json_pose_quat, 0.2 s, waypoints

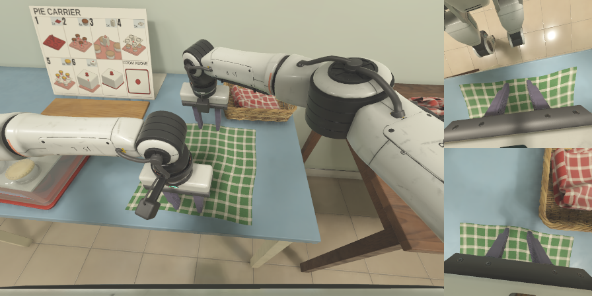R 605 43 835, 18 -2 -98, -14 -99 -1, 49. L 323 85 833, 0 0 -100, 13 99 0, 48. Base. Head 0 52. Camera 144 0 1297, 62 0 -79, 0 -100 0
{"right": {"position": [0.605, 0.043, 0.835], "rotation": [0.003, 0.994, -0.068, 0.088], "gripper": 0.049}, "left": {"position": [0.323, 0.085, 0.833], "rotation": [0.000, 0.067, 0.998, 0.000], "gripper": 0.048}, "base": [0.000, 0.000, 0.000], "head": [-0.001, 0.908]}

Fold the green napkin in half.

{"right": {"position": [0.605, 0.043, 0.833], "gripper": 0.042}, "left": {"position": [0.323, 0.085, 0.831], "rotation": [-0.001, 0.067, 0.998, 0.000], "gripper": 0.042}, "head": [-0.003, 0.908]}
